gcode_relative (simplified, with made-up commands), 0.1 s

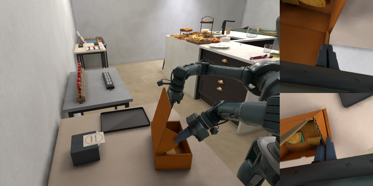R 523 -130 170, 25 3 -97, 12 -99 0, 2. L 498 95 169, 76 7 -64, -9 100 0, 2. Base. Camera 581 669 657, 10 -89 -44, -99 -10 -3

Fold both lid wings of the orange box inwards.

T1 G91 G1 X-3.7 Y-0.4 Z-7.0 A0.6 B-3.8 C-0.6 S0.0
T2 G91 G1 X-4.5 Y-0.2 Z-6.1 A0.3 B-3.3 C0.1 S0.5
